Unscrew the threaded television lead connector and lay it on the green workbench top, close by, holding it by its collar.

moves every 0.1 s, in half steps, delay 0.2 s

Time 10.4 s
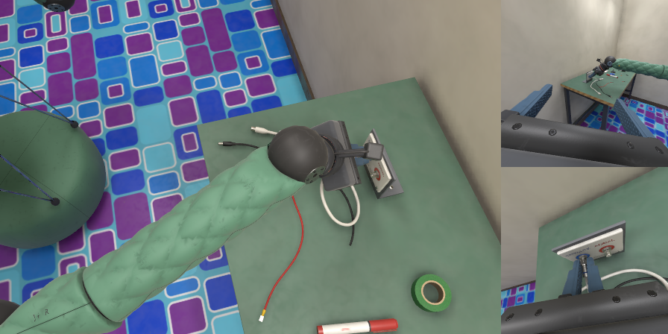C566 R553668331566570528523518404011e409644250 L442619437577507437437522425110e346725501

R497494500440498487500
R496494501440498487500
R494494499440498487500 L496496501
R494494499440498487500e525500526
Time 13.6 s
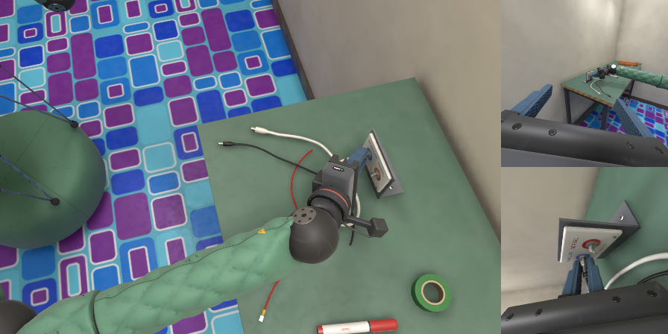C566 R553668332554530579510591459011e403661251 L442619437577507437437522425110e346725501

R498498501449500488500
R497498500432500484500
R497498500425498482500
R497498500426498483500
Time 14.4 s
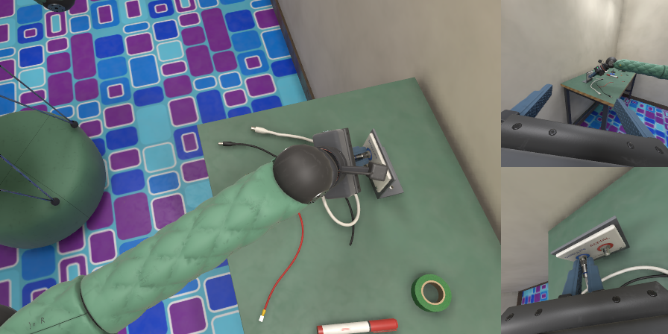C566 R553668331563566540521535409011e408643248 L442619437577507437437522425110e346725501

R497496500426496483500
R494494499426498483500
R494494499425498484500
R494494499426500486500
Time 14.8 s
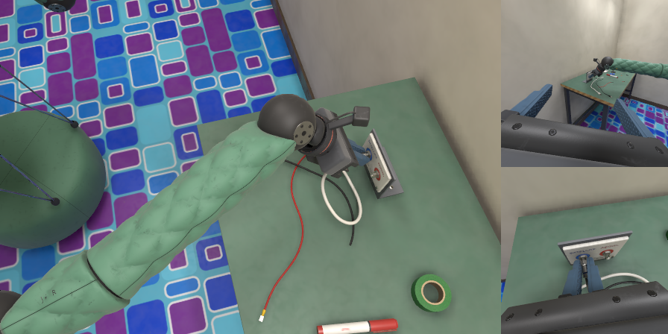C566 R553668330573569502523479405011e413641253 L442619437577507437437522425110e346725500

R493494501441500489500
R493494501457498492500
R493494501476498496500
hold
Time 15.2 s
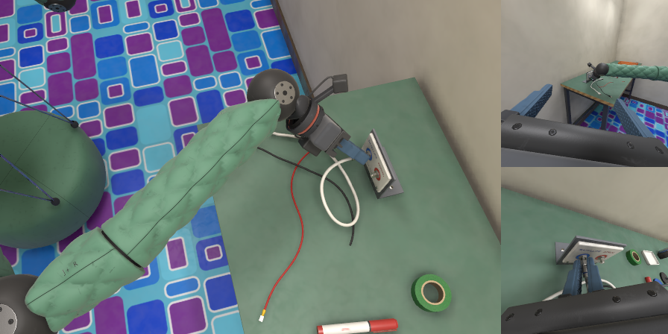C566 R553668330580552471517433427011e418642258 L442619437577507437437522425110e347725500

hold
hold
R496494501501502502509
R497496503504502502500
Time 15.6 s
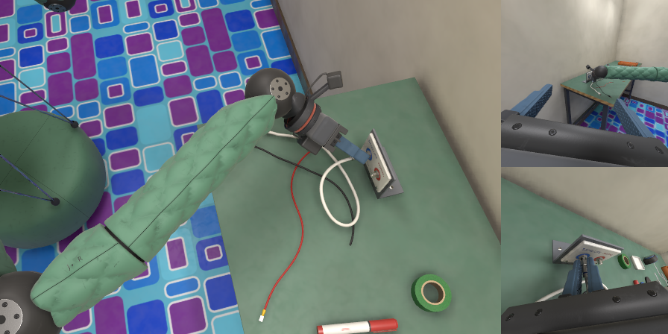C566 R553668329582547467516426435011e418642259 L442619437577507437437522425110e346725500

R498496504517500504500
R498496504532500507500
R498496501551500512500e491496489
R497498503567500515500
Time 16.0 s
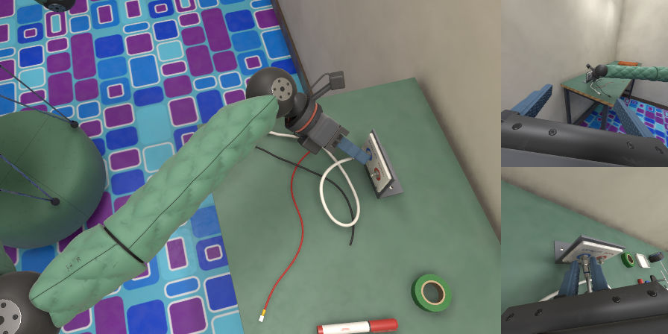C566 R553668330580552470517432428020e418642259 L442619437577507437437522425110e346725500

R497496503574500517500
R497498505574500517500
R498496504575498516500
R497498505574498517500
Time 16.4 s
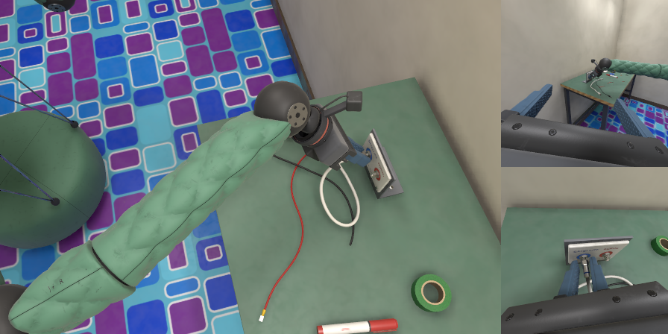C566 R553668330573569499523475406020e414641254 L442619437577507437437523425110e346725500

R497496503574500517500
R497494505574500517500
R497494505575500516500
R497494505575500516500
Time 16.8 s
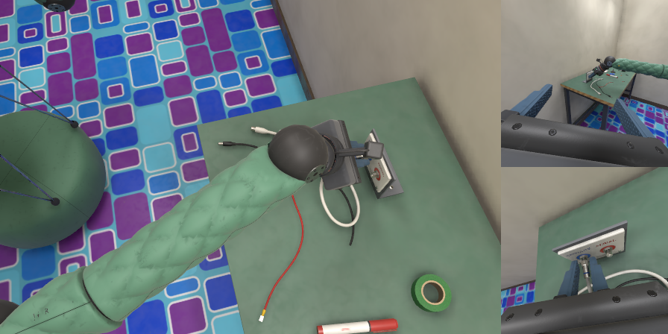C566 R553669331564568537522529407020e409643250 L442619437577507437437522425110e346725501

R497494503574498517500
R497494503571498514500
R497494503559500511500
R497496503545500510488
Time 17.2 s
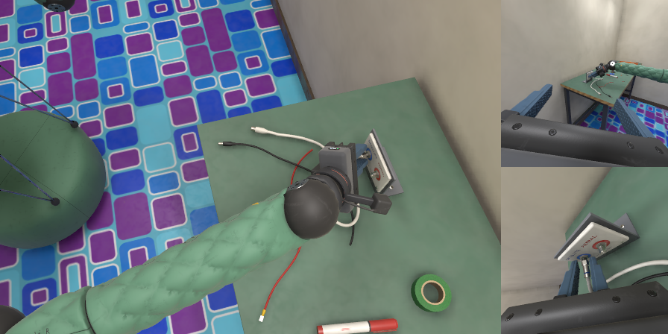C566 R553668332556547569515575436020e405651248 L442619437577507437437522425110e346725501

R497494503525500505500
hold
R497496503489500496500
R497496503470500491500
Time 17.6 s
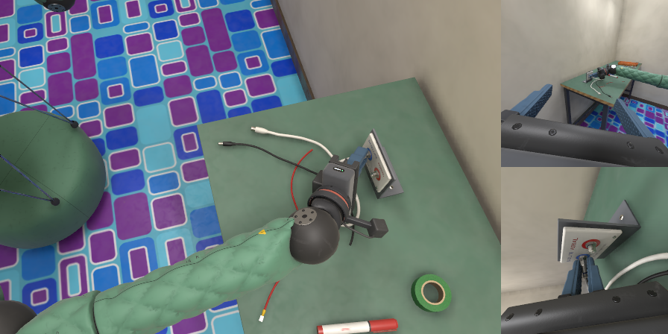C566 R553668332554530579510591459011e403660251 L442619437577507437437522425110e346725501

R498498501449500488500
R497498500433500485500
R497498500426498483500
R497498500425498482500
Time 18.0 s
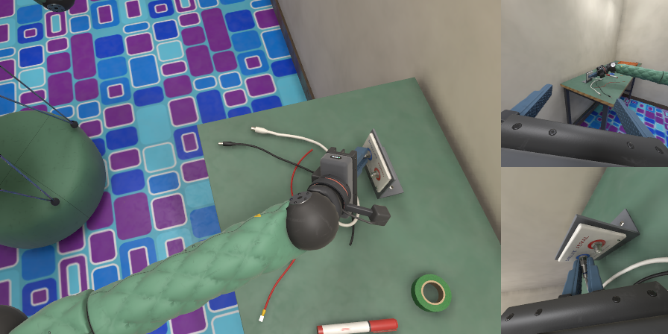C566 R553668331556546568515576436011e404654249 L442619437577507437437523425110e346725501

R498498501425498482500
R497498500426498483500
R497496500426498483500
R497496500425496484500
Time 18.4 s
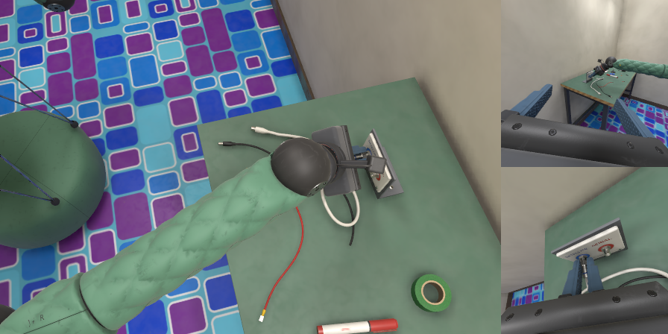C566 R553668331564568536522528407011e408643248 L442619437577507437437522425110e346725501

R497496500425496484500
R497496500425498484500
R494494499426498483500
R494494499428498485500e530504533
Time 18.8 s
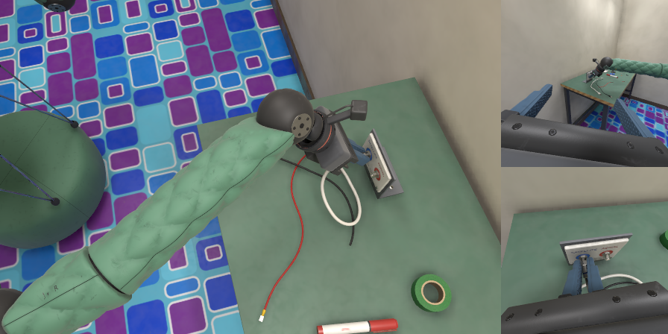C566 R553668330574568498522472406011e413640253 L442619437577507437437522425110e346725500

R494494499440498487500
R493494501457500492500
R493494501476500496500
hold
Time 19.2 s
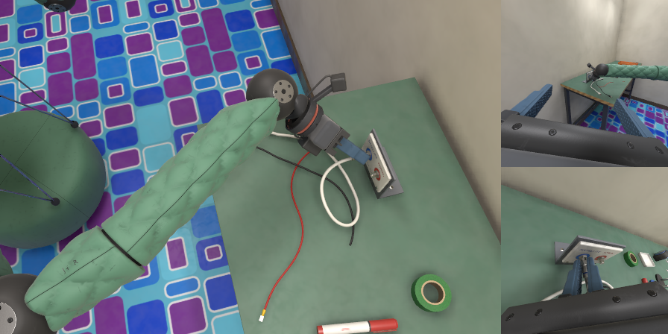C566 R554668330581550470517431430011e418640258 L442619437577507437437522425110e346725500

hold
hold
R496496501501500502509
R497496503504500502500
R498496504517500504500
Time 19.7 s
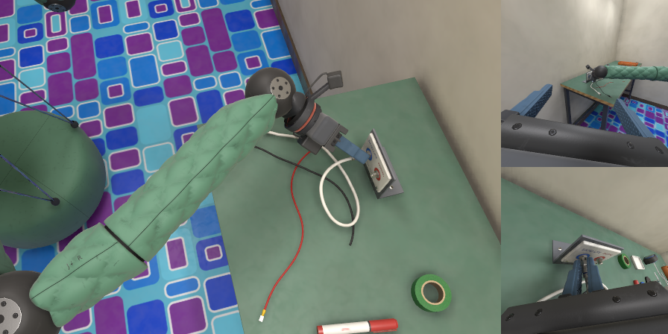C566 R554668330581547466516426434011e419640259 L442619437577507437437522425110e346725500

R498496504532500507500
R497496500551502512500
R498498501565500516500e487496485
R498496504572500515500
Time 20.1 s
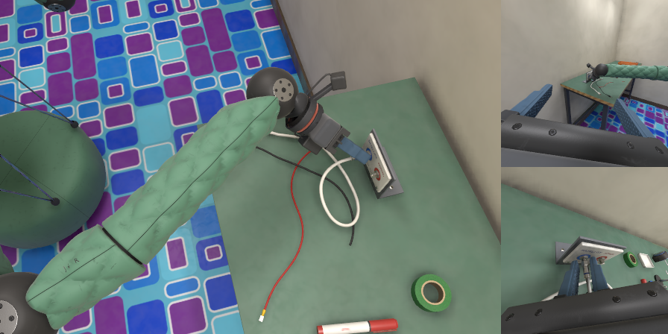C566 R554668330580554473518435426020e418640258 L442619437577507437437522425110e346725500

R497494505572500515500
R495498504575500518500
R497498505577498517500
R497496503575498516500
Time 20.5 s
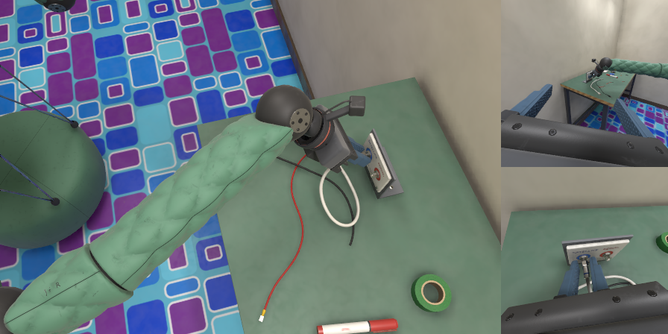C566 R553668330572569503523481405020e413640253 L442619437577507437437522425110e346725500

R497494503575500516500
R497492505574500517500
R497494505574498517500
R498494504572500515500
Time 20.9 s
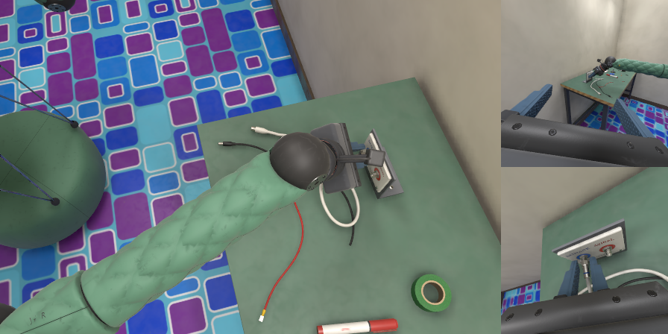C566 R553668331563566542522536409020e408643248 L442619437577507437437522425110e346725501

R498494504571500514500
R497494503560500513500
R498496501543500508488
R497494503527500504500
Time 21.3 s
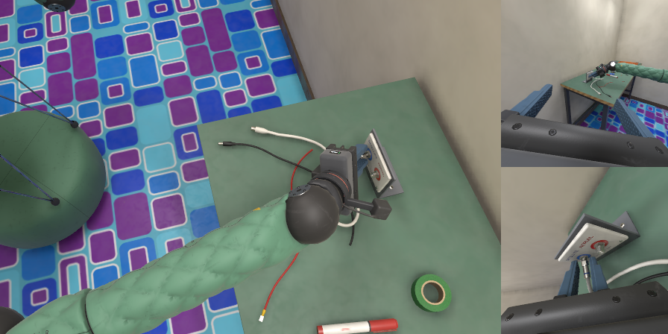C566 R553668332555543571514580441020e404652248 L442619437577507437437522425110e346725501

hold
R497494503489500496500
R497498503468500493500
R497498500447500489500
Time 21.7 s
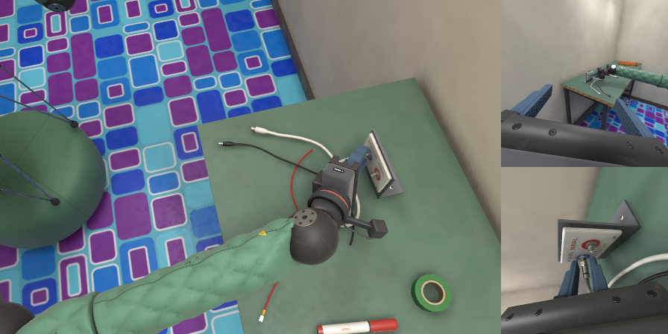C566 R553668332554529579510591460020e403659250 L442619437577507437437522425110e346725501

R497498500433500485500
R497498500426498483500
R497496500423498483500
R497496500425498482500
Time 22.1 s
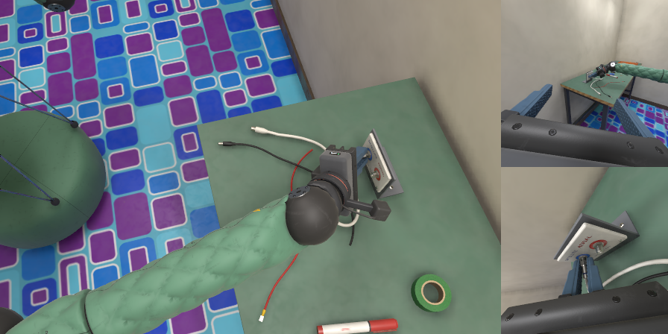C566 R553668332557550565516572432011e405649248 L442619437577507437437523425110e346725501

R497496500428498482500
R497496500426498483500
R497494500426496483500
R497494500425498484500
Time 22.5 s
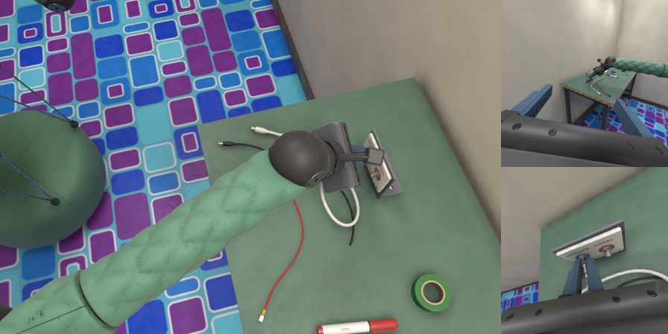C566 R553669331566569531522521405011e409640249 L442619437577507437437522425110e346725501

R494494499425498484500
R494494499426498483500
R494492499429498483500
R493492501441498489500
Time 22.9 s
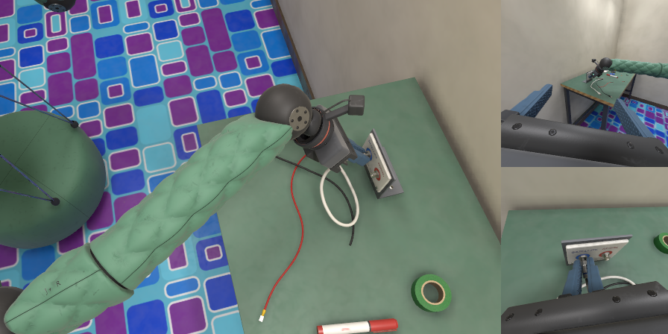C566 R554669330575566492521465409011e415639254 L442619437577507437437522425110e346725500

R493492501458500493500e523498525
R493494501476500496500e514502517
hold
R493494501497500500500
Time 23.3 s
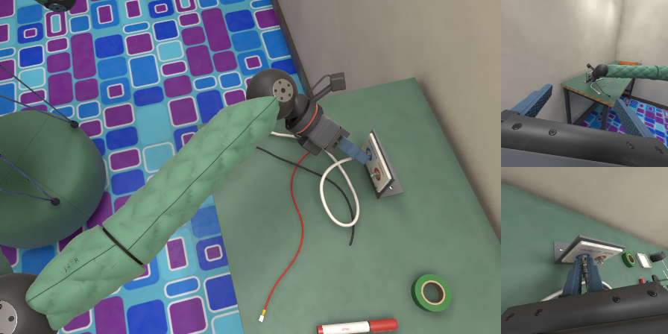C566 R554668329581549468516429432011e419639258 L442619437577507437437522425110e347725500

hold
hold
R495494504501500502509
R498494504507500502500
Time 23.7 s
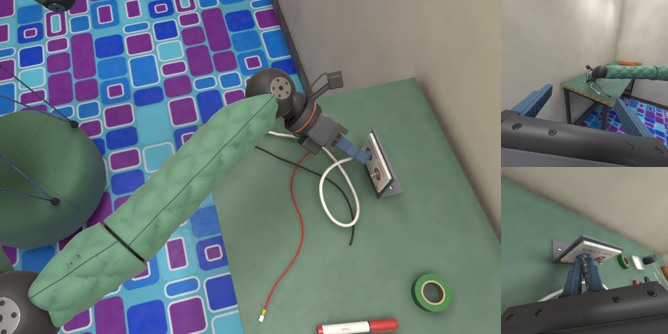C566 R554668329581547466516426435011e419639259 L442619437577507437437522425110e346725500

R498494504518500503500
R497496503532500507500
R495496504550500510500
R497496505566500513500
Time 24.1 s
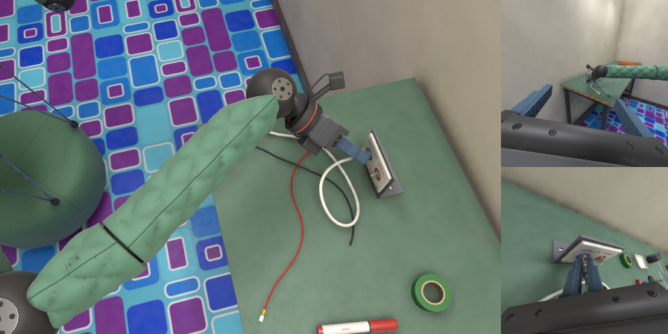C566 R554668329581551469517430430011e419639258 L442619437577507437437523425110e346725500

R495496504572502515500
R497496503574500517500e481500480
R497496503574500517500
R497496503574500517500
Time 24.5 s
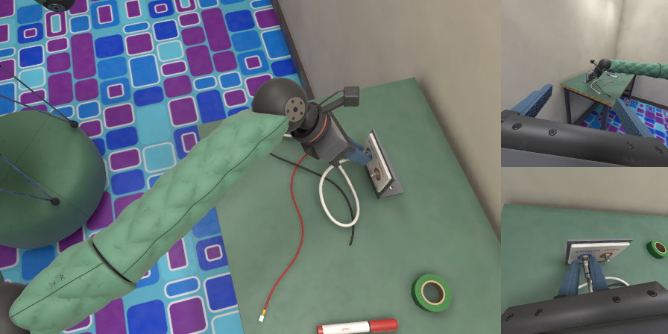C566 R553668331574567495522468408020e414639254 L442619437577507437437522425110e346725501

R497496503574500517500
R498494504575498516500
R498494504575498516500
R497494503574500517500
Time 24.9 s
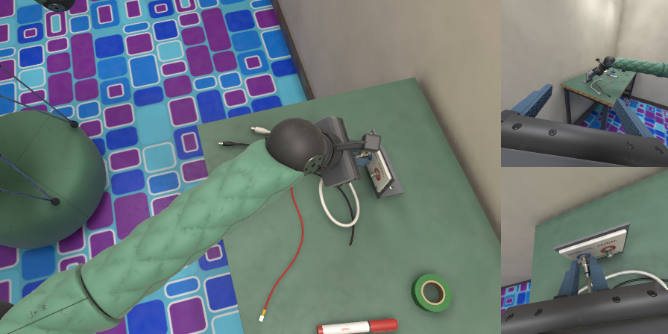C566 R553669331565569532523523405020e409640249 L442619437577507437437522425110e346725501

R497494503574500517500
R497494503571500514500
R498496501559500511500
R498496501545500510488
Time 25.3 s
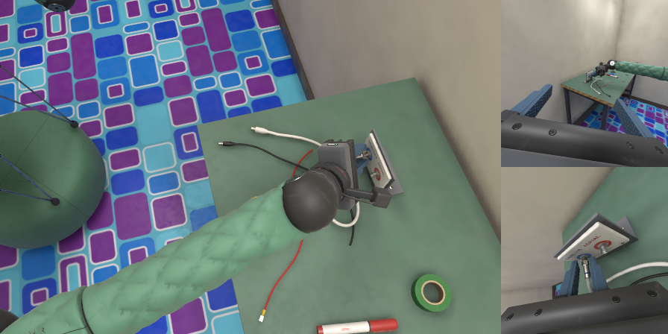C566 R553668332556550566516571432020e405647247 L442619437577507437437522425110e346725501

R497494503528500505500
hold
R497496503489500496500
R496496501468500493500
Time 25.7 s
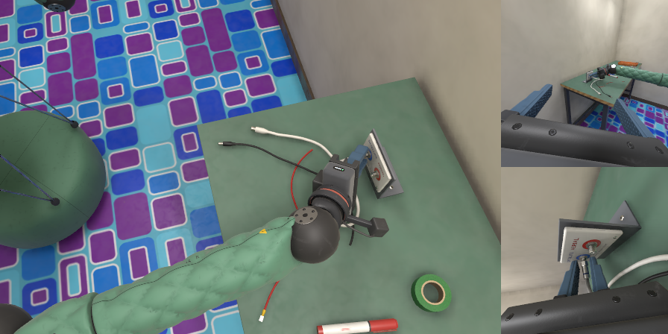C566 R553668332554530579510591459013e403657249 L442619437577507437437522425110e346725501

R496498501447500489500
R497498500432498484500
R497496500425498482500
R497496500428498482500
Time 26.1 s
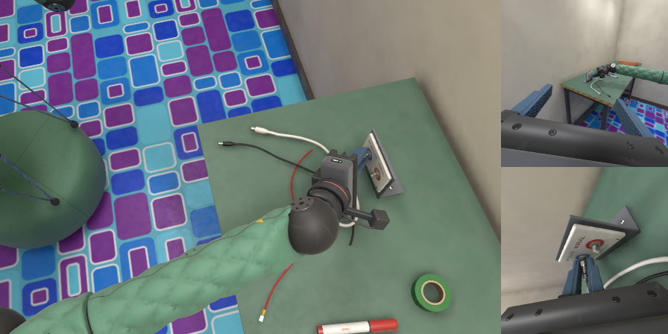C566 R553668332556543571513580442011e404650248 L442619437577507437437523425110e346725501

R497496500426498483500
R497494500426498483500
R497494500426498483500
R496494498425496482500
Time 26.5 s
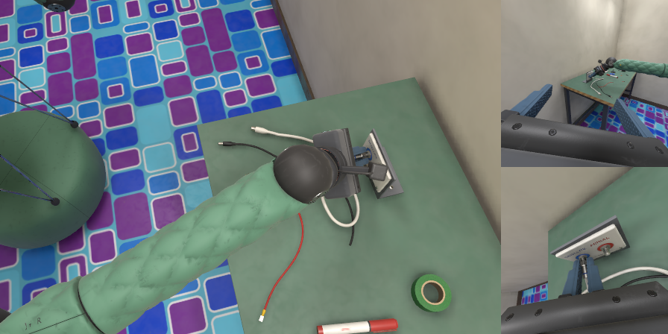C566 R553669331563566540521535409011e408640248 L442619437577507437437522425110e346725501

R496492498425496482500
R494492499423498483500
R494492499425500484500
R494492499426498486500
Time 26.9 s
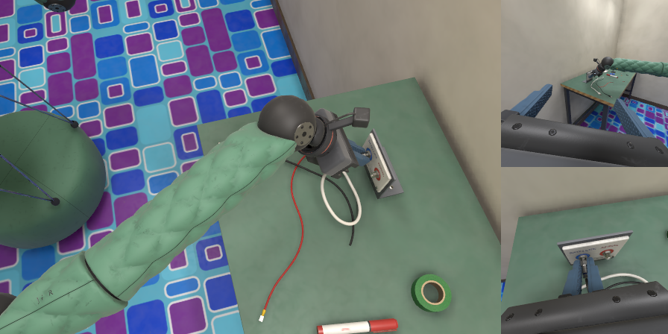C566 R553669330573569502523479405011e413638252 L442619437577507437437522425110e346725501

R493492501441498489500
R493492501457500492500
R493492501476500496500e514502517
Re509500511
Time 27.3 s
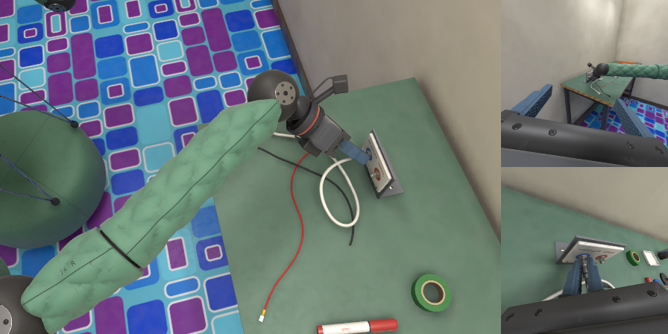C566 R554668329580552471517433427011e418638257 L442619437577507437437522425110e346725500

hold
hold
R495494504502500499510
R497494505506500501500
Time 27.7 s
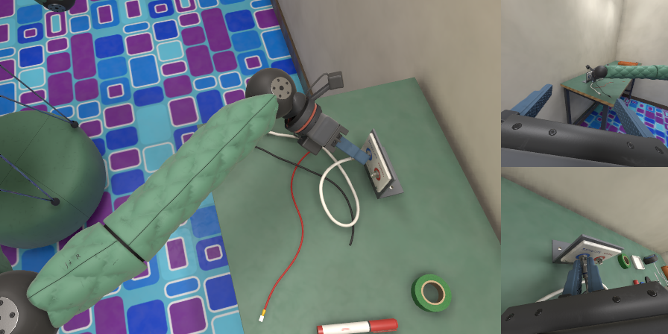C566 R554668329581548466516426435011e419638258 L442619437577507437437523425110e346725500

R497494505517500504500
R497494503532502507500
R499498498551502512500
R498498501566500513500
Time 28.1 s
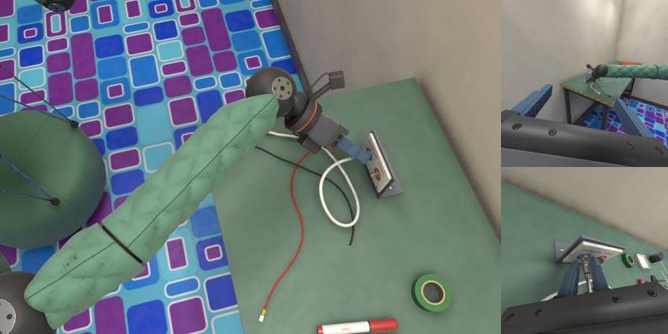C566 R553668330580552471518432428021e419638258 L442619437577507437437522425110e346725500

R498496504572498515500e481502480
R497496505574498517500
R497496505575500518500
R497496505574500517500
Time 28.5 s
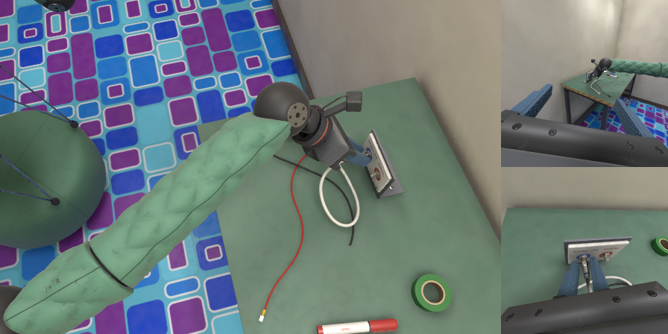C566 R553668330573568500523475406021e414638253 L442619437577507437437522425110e346725500

R497496503575500516500
R497496503575498516500
R497494503572498515500
R498492504574500517500
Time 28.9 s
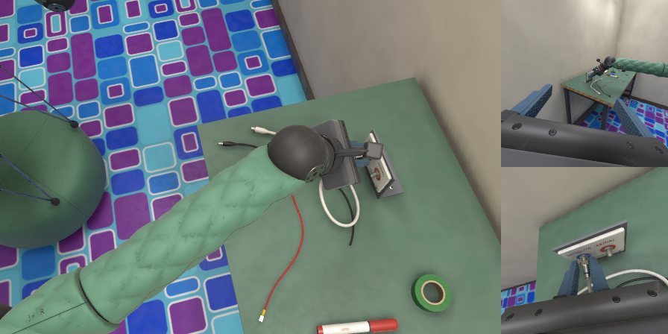C566 R553669331564568537522530407021e409640248 L442619437577507437437522425110e346725501

R497494505574500517500
R497494503571500514500
R497494503559500511500
R497496503545500510487
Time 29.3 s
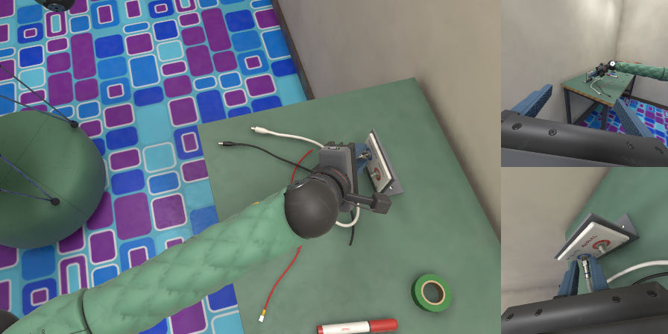C566 R553668332556547568515575436021e405647247 L442619437577507437437522425110e346725501

R497494503525498505500e505534519
R497496503511498501500
R497494503489500496500
R497496503470500491500
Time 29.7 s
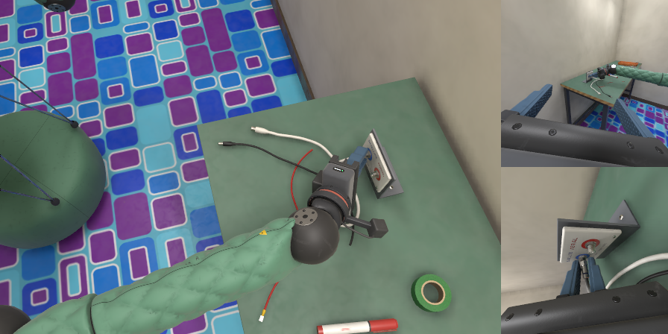C566 R553668332553530579510591459011e403656249 L442619437577507437437522425110e346725501

R497498503449500488500
R497498500432500484500
R497498500425500482500
R497498500425498482500
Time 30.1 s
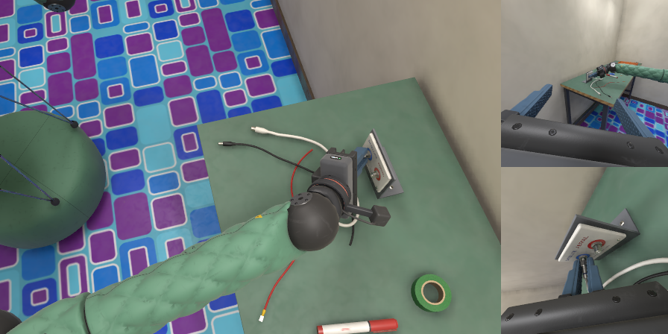C566 R553668331556546568515576437011e404649247 L442619437577507437437523425110e346725501

R498498501426498483500
R498498501426498483500
R497498500426496483500
R497496500425496484500
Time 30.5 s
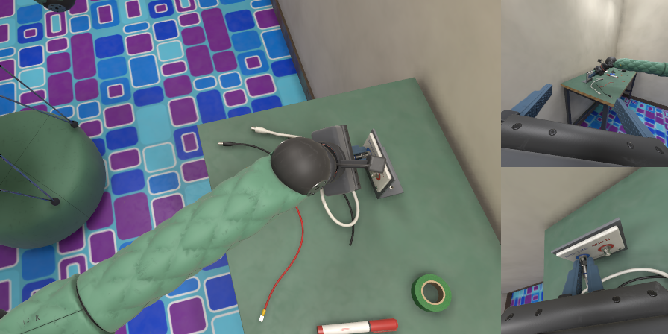C566 R553668331564568535521528407011e408639247 L442619437577507437437522425110e346725501

R497496500426498483500
R494496499426498483500
R494496499425498484500
R494494499429498486500
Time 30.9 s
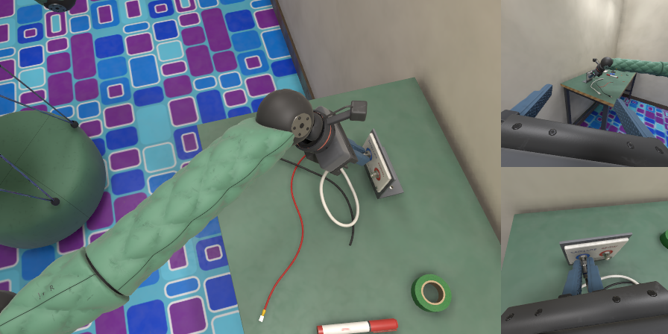C566 R553668330574567497522472406011e413636252 L442619437577507437437522425110e347725501

R494494499441500489500e530500533
R494494499457500492500
R493494501476500496500
hold
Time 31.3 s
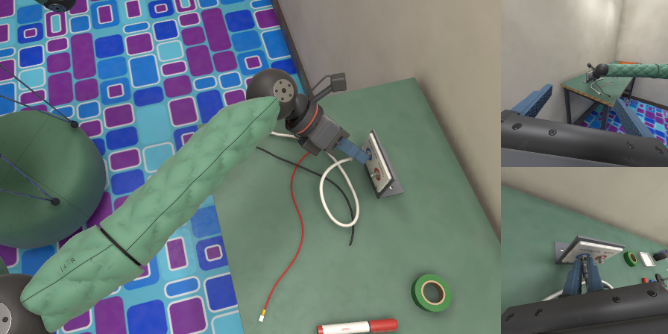C566 R553668330581550469516431430011e418637257 L442619437577507437437522425110e347725500

hold
hold
R496496501500500500509
R497496503504500502500
R497496503517500504500
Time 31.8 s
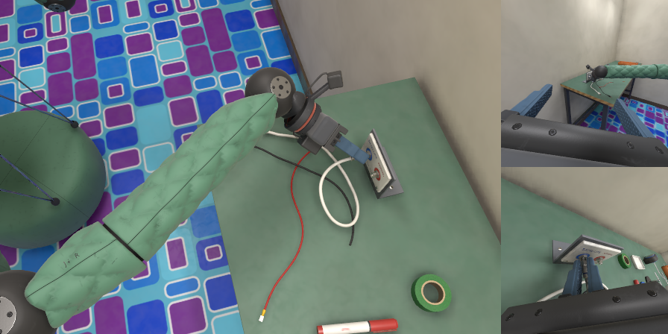C566 R553668330581547466516426434011e419636258 L442619437577507437437522425110e346725500

R498496501532500507500
R498498501551500512500
R498498504565500516500
R497496503571500517500
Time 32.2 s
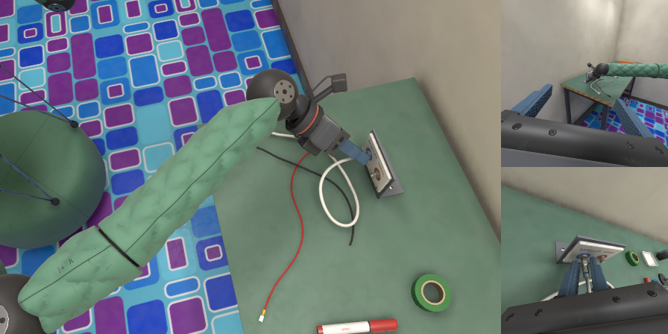C566 R553668330579556475519439423020e418636257 L442619437577507437437522425110e346725500

R498494504574500517500
R497496505574500517500
R497496505574500517500e482506484
R495496504575500516500
